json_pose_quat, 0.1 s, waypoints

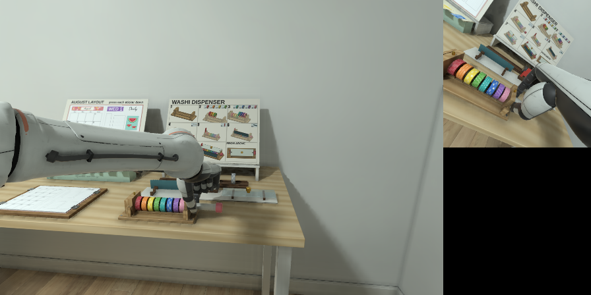R 609 -96 822, 24 2 -97, 97 4 24, 4, tips 22 48 176, 23 83 178, 9 64 89, -14 61 79, -31 59 72. Base. Camera -17 -298 1169, 95 18 -25, 18 -98 -1
{"arm": {"position": [0.609, -0.096, 0.822], "rotation": [0.078, 0.688, 0.716, 0.090], "gripper": 0.004, "thumb": [0.022, 0.048, 0.176], "index": [0.023, 0.083, 0.178], "middle": [0.009, 0.064, 0.089], "ring": [-0.014, 0.061, 0.079], "little": [-0.031, 0.059, 0.072]}, "base": [0.000, 0.000, 0.000]}

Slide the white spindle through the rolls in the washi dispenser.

{"arm": {"position": [0.609, -0.095, 0.822], "rotation": [0.076, 0.684, 0.720, 0.093], "gripper": 0.002, "thumb": [0.022, 0.047, 0.176], "index": [0.023, 0.084, 0.178], "little": [-0.030, 0.058, 0.074]}, "base": [0.000, 0.000, 0.001]}
